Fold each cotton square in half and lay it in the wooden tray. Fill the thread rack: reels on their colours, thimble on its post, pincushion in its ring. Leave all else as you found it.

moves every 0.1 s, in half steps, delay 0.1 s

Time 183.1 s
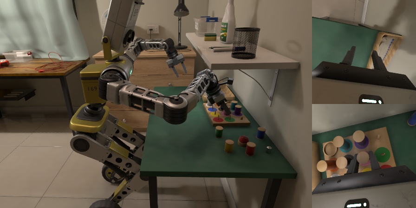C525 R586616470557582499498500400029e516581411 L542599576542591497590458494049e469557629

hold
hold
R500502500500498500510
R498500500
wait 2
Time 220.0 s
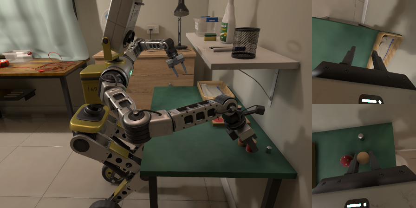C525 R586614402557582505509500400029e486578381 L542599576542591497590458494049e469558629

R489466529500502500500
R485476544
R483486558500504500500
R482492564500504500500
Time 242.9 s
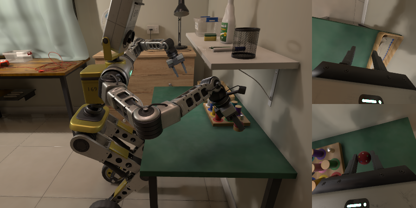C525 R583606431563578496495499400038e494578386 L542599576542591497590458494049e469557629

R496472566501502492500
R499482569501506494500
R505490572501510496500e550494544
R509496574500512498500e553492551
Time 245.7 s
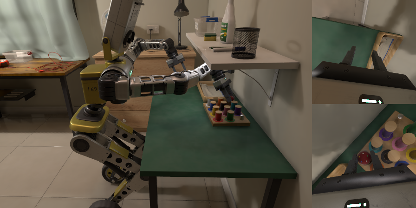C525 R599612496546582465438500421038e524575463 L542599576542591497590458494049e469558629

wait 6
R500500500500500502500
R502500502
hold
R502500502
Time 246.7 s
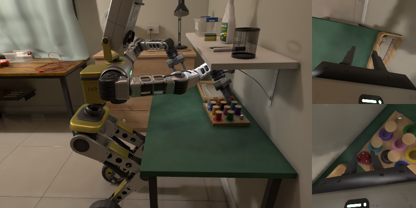C525 R599612496545582465439500421038e524574464 L542599576542591497590458494049e469558629

R502502500
R502506500
R500510500
R500512500
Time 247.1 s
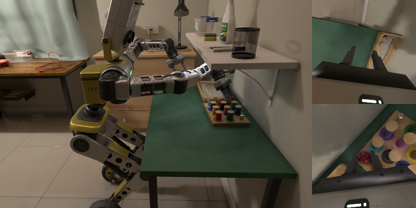C525 R599613496545582464438500421038e524575465 L542599576542591497590458494049e469558629

R500512500
R500510500
R500506500
hold
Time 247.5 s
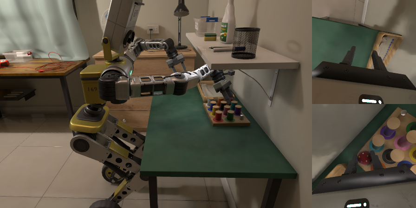C525 R599615496545582464439500421038e524576465 L542599576542591497590458494049e469557629

hold
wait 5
R500500500500500500510
R500500500500500500506
hold
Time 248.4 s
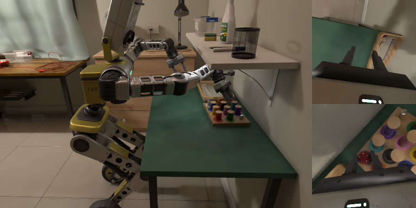C525 R599615496545582465438500421048e524576465 L542599576542591497590458494049e469558629

hold
R498498502
R498492502
R495482503
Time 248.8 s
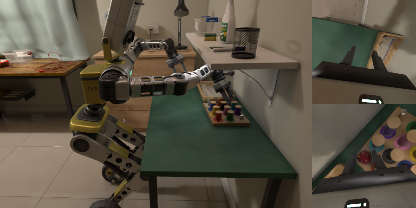C525 R599614496545582464439500421044e524576465 L542599576542591497590458494049e469558629

R493476505
R493470507499500496500
R489468508495500493503
R482468511493498493500
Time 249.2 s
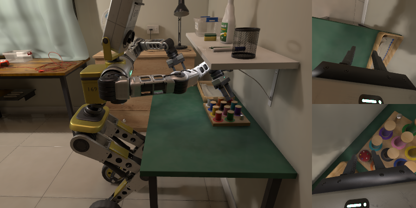C525 R597608498547580463439500421045e524573464 L542599576542591497590458494049e469558629

R474470514493494493507
R459480516495484493500e508496463 Le500500500
R444490520499476496505
R436498520498474498500
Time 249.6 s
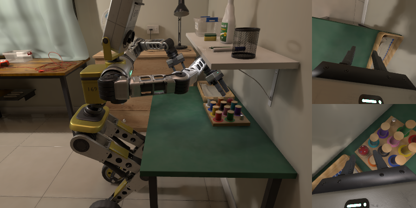C525 R587603502556576468450500413057e525573457 L542599576542591497590458494049e469558629

R434500520500472500507
R433498516500472502500
R429496511501474504507e502492460
R426496505501478506500e502474460
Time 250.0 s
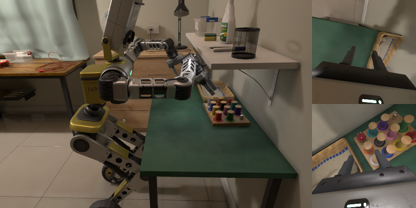C525 R573603505561576479466500406071e526574448 L542599576542591497590458494049e469558629

R426496497501480506508e499464457
R426496495501480508500e497456457
R424496494501480508507e495454465
R424494494503480509500e493454469
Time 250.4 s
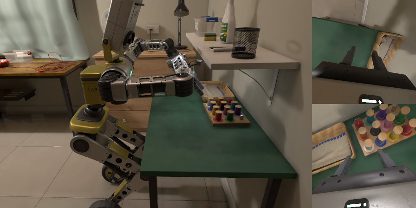C525 R557601504560579489482500402086e525565439 L542598576542591497590458494049e469557629

R426498495503480509504e490454472
R440498495501484508500e491468478
R458496497499488506500e496486489
R480500499e499496496
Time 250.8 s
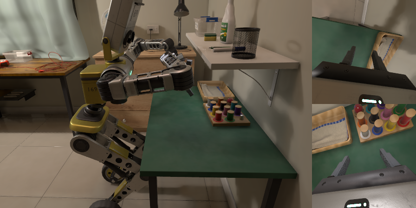C525 R544601503557582497494500400090e524559434 L542599576542591497590458494049e469558629

R494500499
R500500500
hold
hold
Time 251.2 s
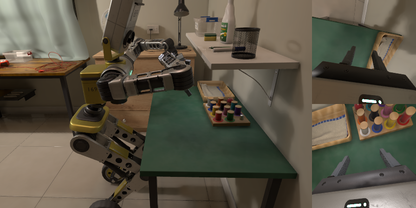C525 R543601503557582497495500400090e524558434 L542599576542591497590458494049e469558629

hold
hold
hold
hold
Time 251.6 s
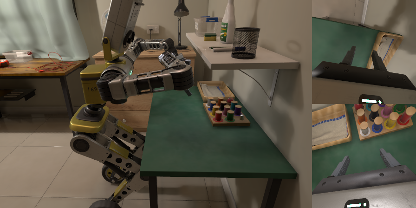C525 R543601503557582497494500400090e524558434 L542599576542591497590458494049e469558629

done
